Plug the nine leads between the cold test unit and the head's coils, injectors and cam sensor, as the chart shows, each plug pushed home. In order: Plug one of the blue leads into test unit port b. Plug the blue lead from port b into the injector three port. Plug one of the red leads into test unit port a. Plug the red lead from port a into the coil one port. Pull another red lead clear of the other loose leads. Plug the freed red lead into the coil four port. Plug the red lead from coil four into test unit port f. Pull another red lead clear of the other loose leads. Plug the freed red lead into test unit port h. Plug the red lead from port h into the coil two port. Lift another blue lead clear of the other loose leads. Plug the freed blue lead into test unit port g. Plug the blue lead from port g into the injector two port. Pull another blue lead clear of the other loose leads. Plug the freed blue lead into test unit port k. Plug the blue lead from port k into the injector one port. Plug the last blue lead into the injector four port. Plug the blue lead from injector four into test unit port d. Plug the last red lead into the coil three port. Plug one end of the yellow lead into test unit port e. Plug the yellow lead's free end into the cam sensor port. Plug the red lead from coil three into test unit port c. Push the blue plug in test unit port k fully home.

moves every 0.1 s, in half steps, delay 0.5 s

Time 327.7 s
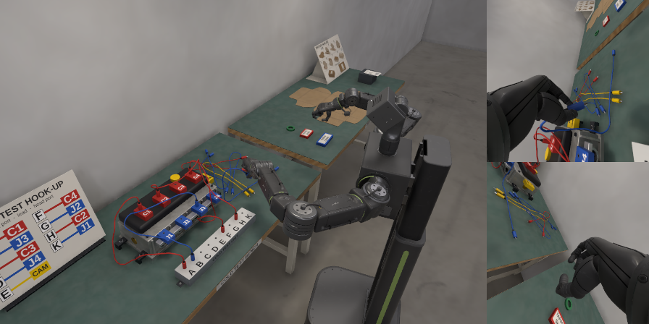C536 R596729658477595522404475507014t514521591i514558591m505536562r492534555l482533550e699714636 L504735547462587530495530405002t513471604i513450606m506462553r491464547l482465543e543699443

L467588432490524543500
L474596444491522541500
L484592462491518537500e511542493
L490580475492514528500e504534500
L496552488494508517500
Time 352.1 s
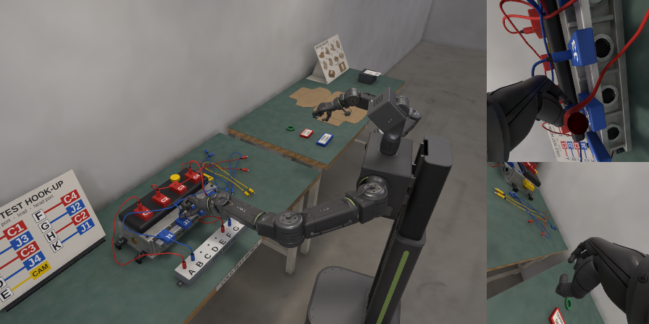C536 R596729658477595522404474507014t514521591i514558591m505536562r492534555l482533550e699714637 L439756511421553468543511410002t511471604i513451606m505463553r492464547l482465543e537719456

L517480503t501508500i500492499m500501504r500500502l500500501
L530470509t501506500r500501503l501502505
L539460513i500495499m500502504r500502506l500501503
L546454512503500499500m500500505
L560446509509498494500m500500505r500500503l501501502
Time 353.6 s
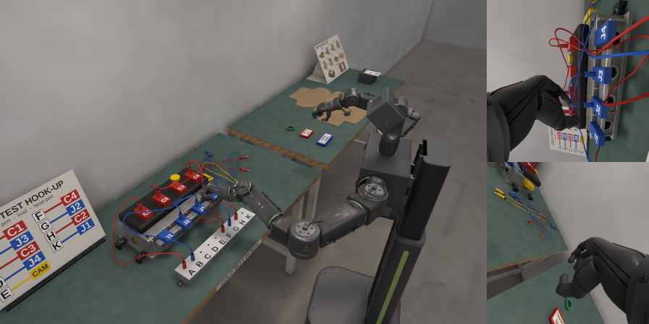C536 R596729658477595522404475507014t514521591i514558591m505536562r492534555l482533550e699715636 L464739506431568476549520415015t512480604i513442605m505464562r492466556l482467549e546711437

L600482404524488477500
L600484404522488476500
L598484403522488476500
L597484405522488476500e627516466
L596482407521488478500
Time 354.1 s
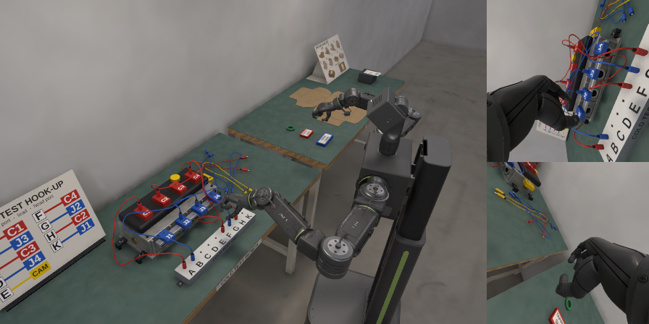C536 R596729658477595522404475507014t514521591i514558591m505536562r492534555l482533550e699714636 L485734489444581485558526423015t512480604i513442605m505464562r492466556l482467550e565708418

L587484420518488478500
L573486435516490482500
L548490457
L525494478505496492500
hold
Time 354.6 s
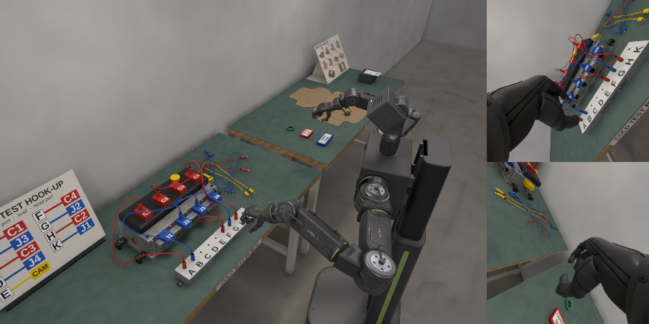C536 R596729658477595522404475507014t514521591i514558591m505536562r492534555l482533550e699714637 L507731467460591495569527433015t512480604i513442605m505464562r492466556l482467550e595711405

hold
hold
hold
B503502500
B511508500
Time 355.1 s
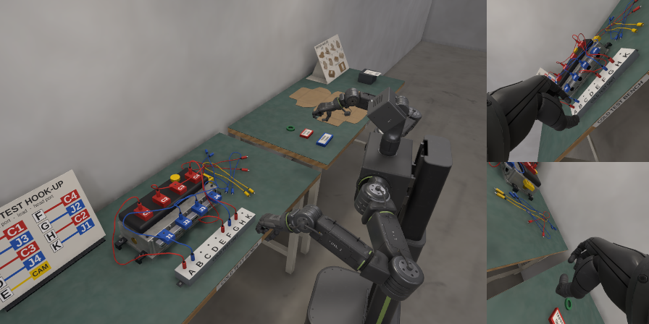C536 R596729658477595522404475507014t514521591i514558591m505536562r492534555l482533550e699714637 L517729459468595500575526439015t512480604i513442605m505464562r492466556l482467550e607712404

B522517500
L490506496 B532525501
B540532501
B546536501
B549537501
B548536501
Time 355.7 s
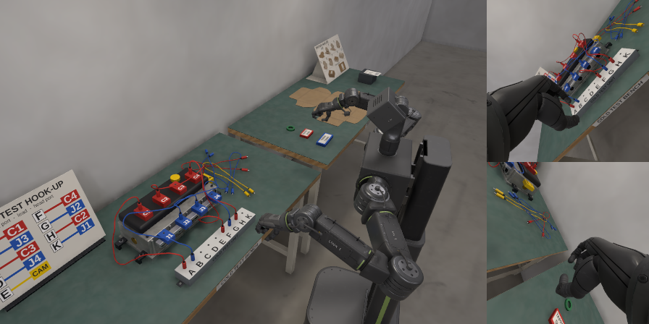C536 R595729658476595522404474507014t514521591i514558591m505536562r492534555l482533550e697714636 L516728459468595500575525439015t512480604i513442605m505464562r492466556l482467550e605712404

B543533500
B536528500
B526520501
B515512501
hold
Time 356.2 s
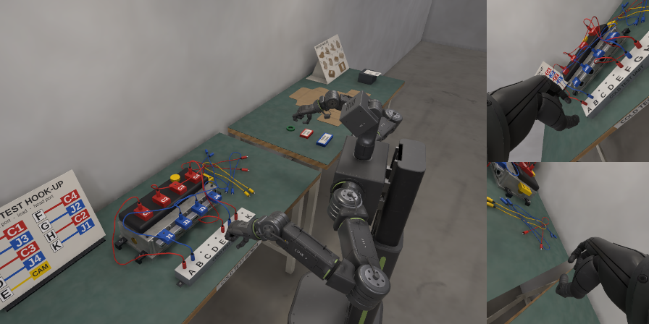C536 R564729649477595522403475507014t514521591i514558591m505536562r492534555l482533550e664714627 L486729449468595500575525439015t512480604i513442605m505464562r492466556l482467550e573712394

hold
hold
hold
hold
hold
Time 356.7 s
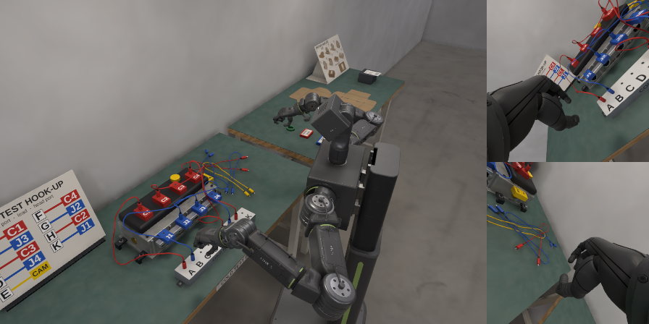C536 R545729643477595522403475507014t514521591i514558591m505536562r492534555l482533550e650714622 L468730444468595500575525439015t512480604i513442605m505464562r492466556l482467550e559713390

hold
hold
hold
hold
R478502486498496499500t500503499i500498500
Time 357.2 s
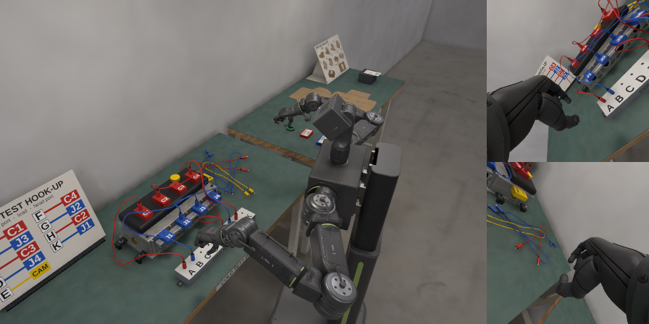C536 R546729644477595522403475507014t514521591i514558591m505536562r492534555l482533550e649714623 L469729444468595500575525439015t512480604i513442605m505464562r492466556l482467550e559712390

R454506471495492497500t500502499
R424514452494488494500t501506498i501495498m501500499r500500499l500500499
R403522440493486493500t500501500i500499500m500500501r499500500l500500499
R391530430491484492500t500504499i500496499m500501500r500500499
R386536426491484492500t500499501i500500501m500501501r500500501l500500501
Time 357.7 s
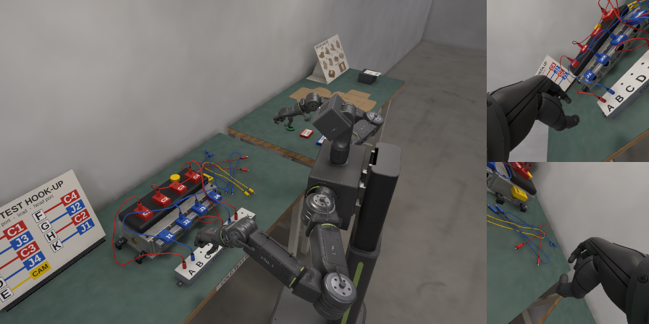C536 R546729644477595522403475507014t514521591i514558591m505536562r492534555l482533550e649714623 L469729444468595500575525439015t512480604i513442605m505464562r492466556l482467550e559712390

R386540426492484490500t500501500i500497500r501500500l500501500
R386544426494484491500t500498501i500501501m500500501r500500501l500500501
R386548426494484491500
R388552426493484493500
R388554426494484491500e362498510
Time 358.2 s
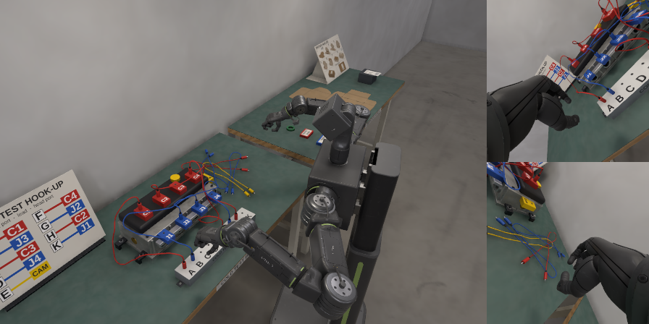C536 R527734632480597514402480498007t514526590i515554591m505537562r492534555l482533550e631709635 L469729444468595500575525439015t512480604i513442605m505464562r492466556l482467550e559712390

R390558427495484492500e362500499
R392562428495484492500
R394566432495484492500
R397570434496484491500
R401576436496484491500
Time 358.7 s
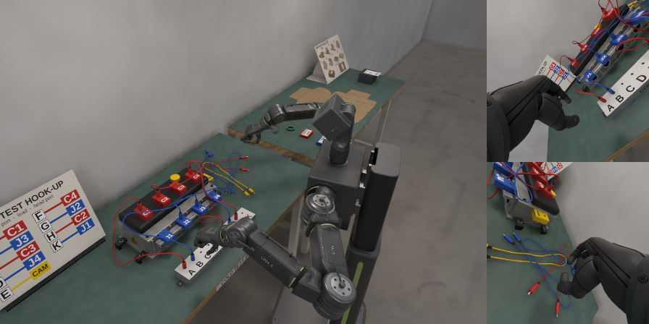C536 R506743619485599508402486489009t514524590i515555592m505537563r492534556l482533551e609708641 L469729444468595500575525439015t512480604i513442605m505464562r492466556l482467550e559712390

R406586439497484489500
R414592444497484489500
R435590460496486491500e417534455
R458580474497488493500
R480554487498492496500
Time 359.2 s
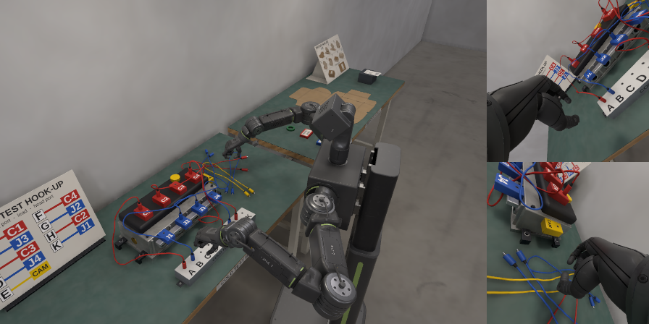C536 R481758603493600503403494477009t514524590i515555592m505537563r492534556l482533551e576711638 L469729444468595500575525439015t512480604i513442605m505464562r492466556l482467550e559712390

hold
hold
hold
hold
hold
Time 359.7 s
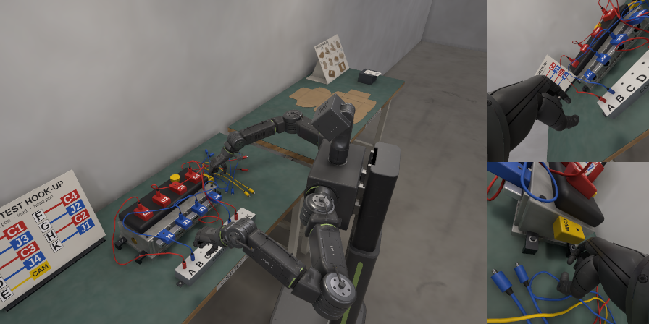C536 R469774595500600500405500468009t514524590i515555592m505537563r492534556l482533551e560716631 L468729444468595500575525439015t512480604i513442605m505464562r492466556l482467550e559712390

hold
R503498502
hold
R502498504
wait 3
R503512499500494500500
R503526499500486500500
R501542498500478500500
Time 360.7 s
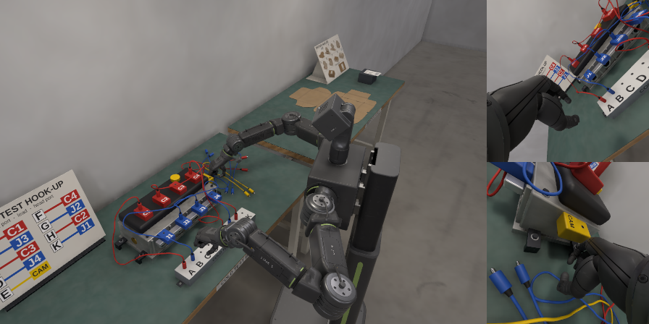C536 R468776595500600500406500467009t514524590i515555592m505537563r492534556l482533551e559718630 L469729444468595500575525439015t512480604i513442605m505464562r492466556l482467550e560712390

R500550500500476500500
R500548500500480500500
R502542501
R502534501
R503532499
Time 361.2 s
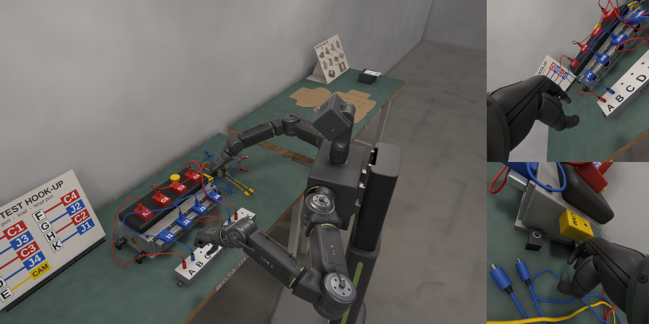C536 R468778595500600500407500463009t514524590i515555592m505537563r492534556l482533551e558719629 L469729444468595500575525439015t512480604i513442605m505464562r492466556l482467550e560712390

hold
R502512501
hold
Rt500503500i500498501
Rt500505500i500496501
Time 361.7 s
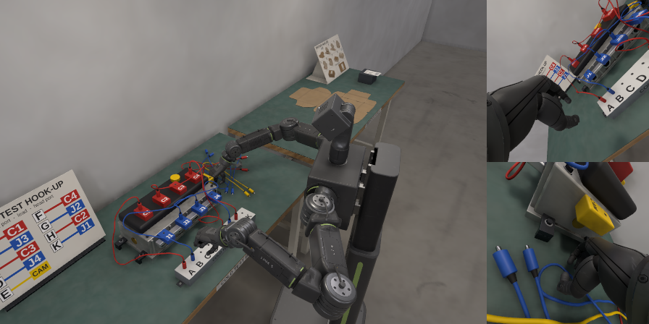C536 R468788595501600500412500453009t514524590i515555592m505537563r492534556l482533551e557725627 L469729444468595500575525439015t512480604i513442605m505464562r492466556l482467550e560712390

hold
Ri500496500
Ri500496501
Rt500501500i500496501
Rt500502500i500496501
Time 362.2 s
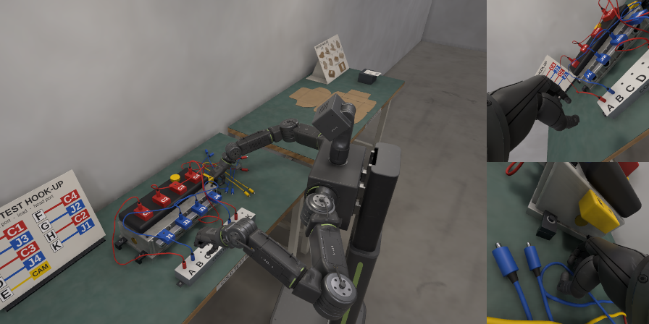C536 R468789595500600500412500453007t514525590i515553591m505537563r492534556l482533551e557726627 L469729444468595500575525439015t512480604i513442605m505464562r492466556l482467550e559712390

Rt500503501i500496501
Rt500504500i500496500
Rt500504500i500496500
Rt500504500i500496500
R503504502
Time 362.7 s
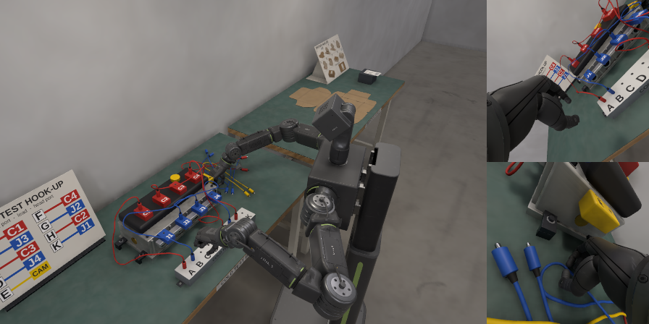C536 R468789595500600500412500453000t514530590i516547591m505537562r492534556l482533551e557726627 L469729444468595500575525439015t512480604i513442605m505464562r492466556l482467550e559712390

Rt501503498i501497498r500500499l500500499
Rt502509495i502492495m500500498r500500498l500500498
Rt502513492i503488492m500500497r500500497l501500498
Rt502514492l501500498
Rm500500497r500500498l501501498
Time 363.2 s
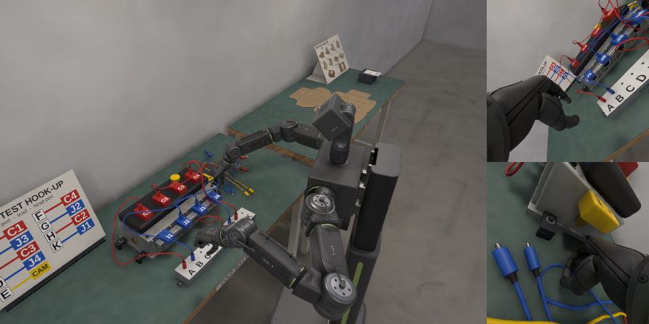C536 R468789595500600500412500453000t514532591i516545592m505537562r492534556l482533551e557726627 L469729444468595500575525439015t512480604i513442605m505464562r492466556l482467550e559712390

Rr500500498l501500498
Rm500500497r500500498l500500498
Rr500500498l500500498
R503502502m500500497r500500498l500500498
R503496502r500500498
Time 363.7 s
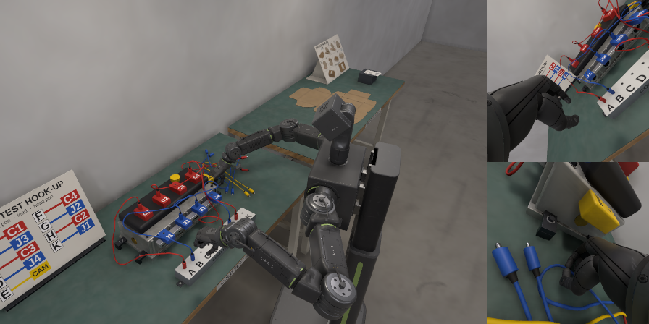C536 R468789595500600500412500453000t514532590i516544591m505537559r492534553l483533548e557726627 L469729444468595500575525439015t512480604i513442605m505464562r492466556l482467550e559712390

R503488502m500500498r500500498l500501498
R503480502t502513492i503488492m500501498
R503470499r499501499
R503462499l500501499
R503454499r500501499e499472506
R502450501r500501499
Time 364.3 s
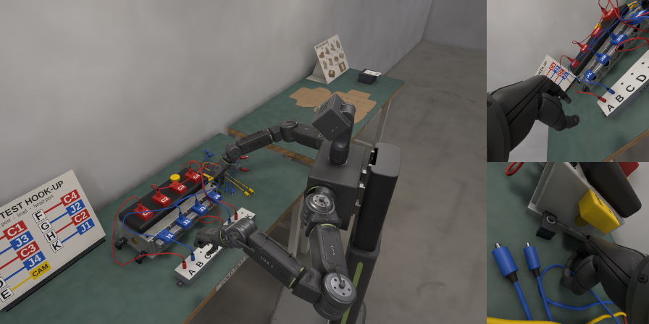C536 R468789595500600500412500453000t514532591i516544592m505537555r492534549l482533544e557726627 L468729444468595500575525439015t512480604i513442605m505464562r492466556l482467550e559712390

R502454501r500501499
R502466501
Rr500501500
hold
hold
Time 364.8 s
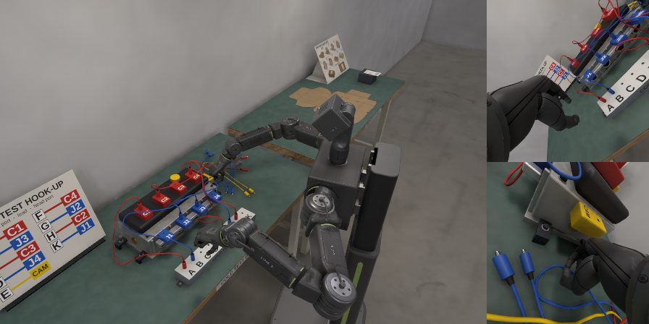C536 R468781595500600500412500453000t514532591i516544592m505538553r492535547l482535543e557722628 L469729444468595500575525439015t512480604i513442605m505464562r492466556l482467550e559713390

hold
hold
hold
R503476502
R504450505500500504500
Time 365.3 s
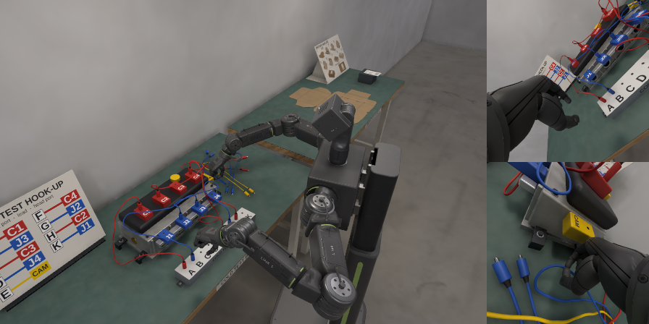C536 R468777595500600500412500453000t514532591i516544592m505538553r492536547l482535543e557720629 L469729444468595500575525439015t512480604i513442605m505464562r492466556l482467550e559713390

R506420509497500508500
R509400515495500511500
R514386523493500512500
R514378530492498514500e536462522
R518376535490498515500e537460523
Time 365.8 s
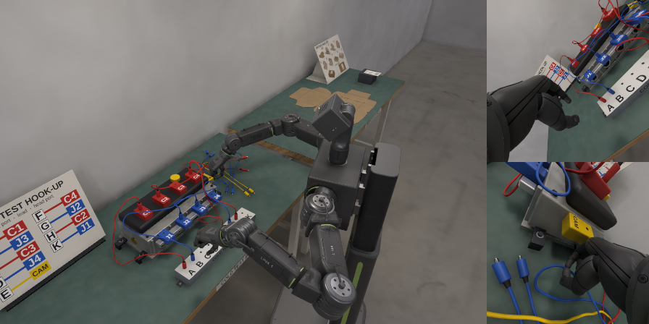C536 R468774595500600500412500453000t514532591i516544592m505538553r492536547l482535543e558718629 L468729444468595500575525439015t512480604i513442605m505464562r492466556l482467550e559713390

R518374539490500515500
R520374540490500515500
R520374543490500515500
R520376543490500515500
R519374545490500515500
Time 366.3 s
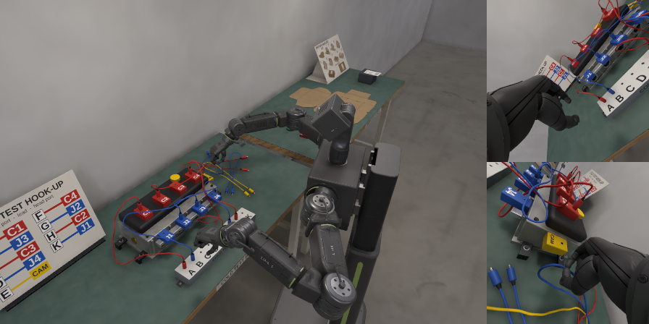C536 R470752600491599496412490453000t514532591i516544592m505538553r492536547l482535543e565711634 L469729444468595500575525439015t512480604i513442605m505464562r492466556l482467550e559713390

R520376543490500515500e522468507
R521374542492500516500
R521374539492500516500
R519374538492500516500
R517372537490500515500
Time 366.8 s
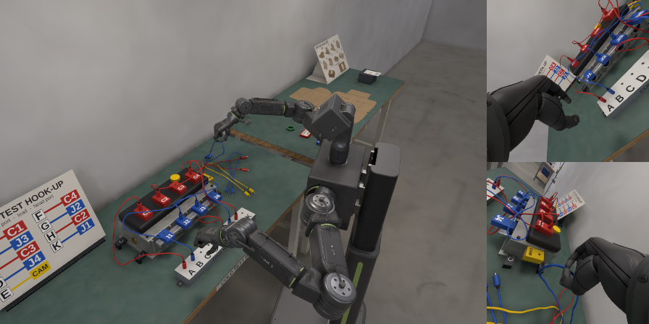C536 R473726608480597489414477454000t514532591i516544592m505538553r492536547l482535543e572705637 L469729444468595500575525439015t512480604i513442605m505464562r492466556l482467550e559712390

R515372533490500515500
R515372528491500518500e492458490
R515370526491500518500e490454486
R514370523491500518500e487452483
R512370519492500516500
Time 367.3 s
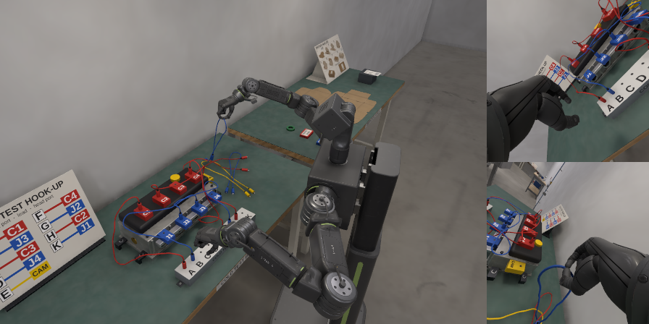C536 R476700616469594484417465456000t514532591i516544592m505538553r492536547l482535543e575699637 L469729444468595500575525439015t512480604i513442605m505464562r492466556l482467550e560712390

R509374512493500515500
R508380510495500511500
R507396504496500507500
R506414501
R504444500
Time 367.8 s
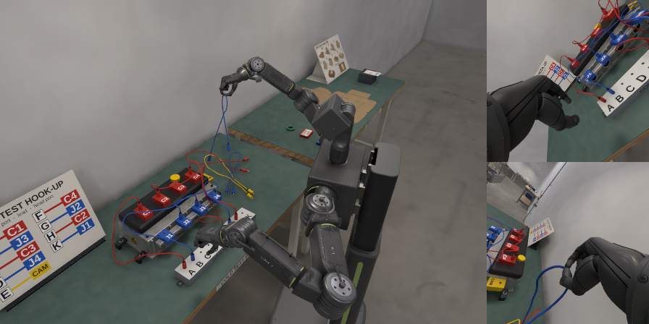C536 R478674621458588478422453459000t514532591i516544592m505538553r492536547l482535543e572690634 L469729444468595500575525439015t512480604i513442605m505464562r492466556l482467550e559712390

hold
hold
hold
hold
hold
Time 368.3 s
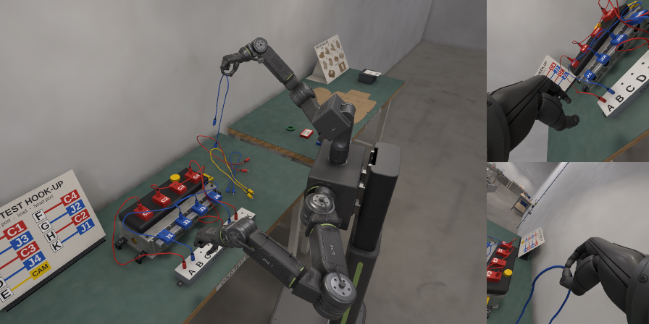C536 R479654623455585475425448460000t514532591i516544592m505538553r492536547l482535543e566679627 L469729444468595500575525439015t512480604i513442605m505464562r492466556l482467550e559712390

R503498499
hold
hold
hold
hold
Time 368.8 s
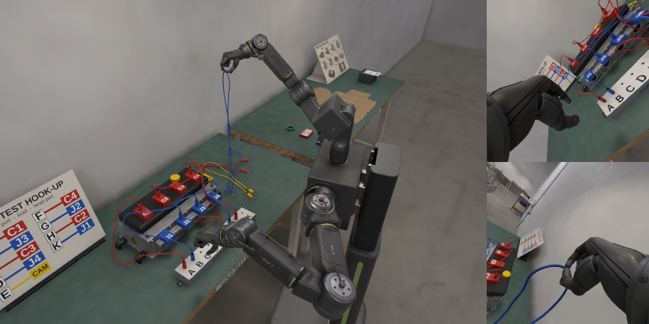C536 R479653623454585475425448460000t514532591i516544592m505538553r492536547l482535543e565678626 L469729444468595500575525439015t512480604i513442605m505464562r492466556l482467550e559712390

hold
hold
hold
hold
hold
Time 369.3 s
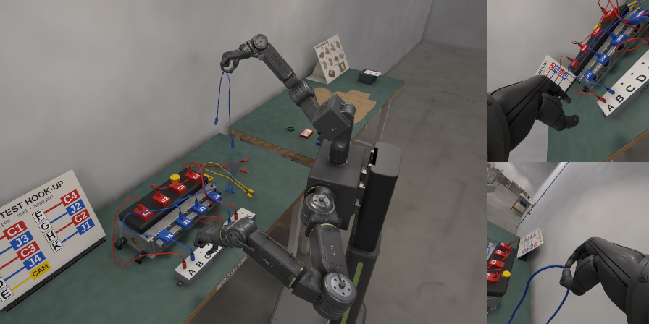C536 R479653623454585475425448460000t514532591i516544592m505538553r492536547l482535543e565678626 L469729444468595500575525439015t512480604i513442605m505464562r492466556l482467550e559712390

hold
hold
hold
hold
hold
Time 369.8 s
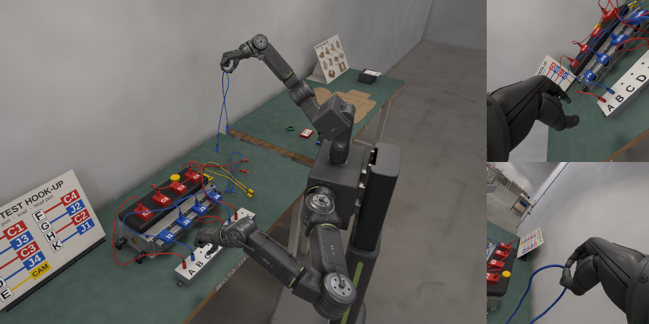C536 R479653623454585475425448460000t514532591i516544592m505538553r492536547l482535543e565678626 L469729444468595500575525439015t512480604i513442605m505464562r492466556l482467550e559712390

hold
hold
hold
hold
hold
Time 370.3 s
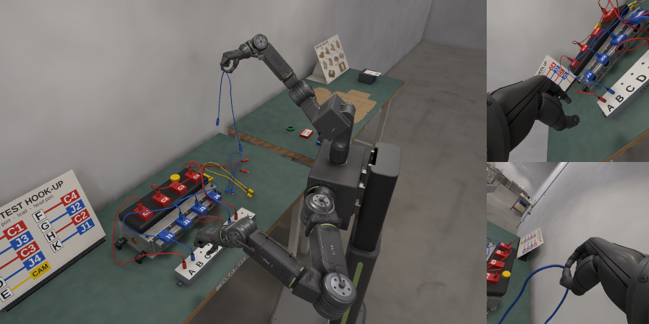C536 R479653623454585475425448460000t514532591i516544592m505538553r492536547l482535543e565678626 L469729444468595500575525439015t512480604i513442605m505464562r492466556l482467550e559712390

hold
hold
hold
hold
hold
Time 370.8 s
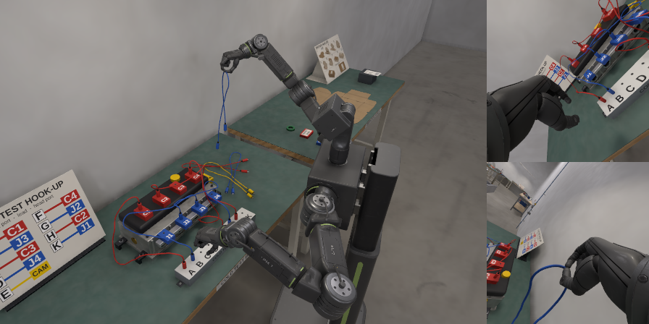C536 R479653623454585475425448460000t514532591i516544592m505538553r492536547l482535543e565678626 L469729444468595500575525439015t512480604i513442605m505464562r492466556l482467550e559712390

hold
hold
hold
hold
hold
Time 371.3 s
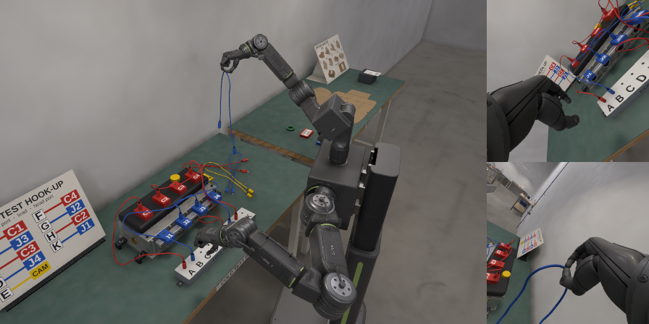C536 R479653623454585475425448460000t514532591i516544592m505538553r492536547l482535543e565678626 L469729444468595500575525439015t512480604i513442605m505464562r492466556l482467550e559712390

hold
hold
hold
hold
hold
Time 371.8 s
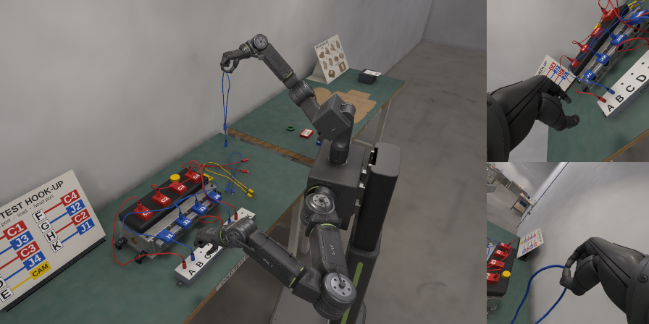C536 R479653623454585475425448460000t514532591i516544592m505538553r492536547l482535543e565678626 L469729444468595500575525439015t512480604i513442605m505464562r492466556l482467550e559712390

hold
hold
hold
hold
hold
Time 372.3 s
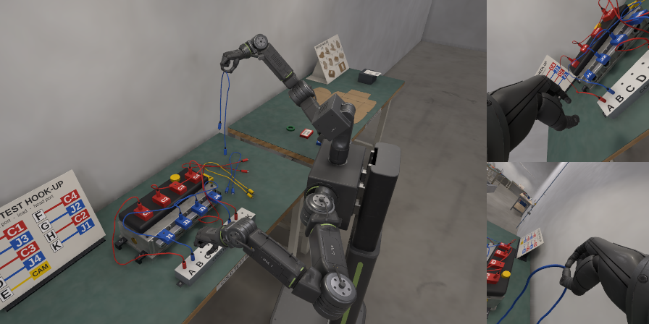C536 R479653623454585475425448460000t514532591i516544592m505538553r492536547l482535543e565678626 L469729444468595500575525439015t512480604i513442605m505464562r492466556l482467550e559712390

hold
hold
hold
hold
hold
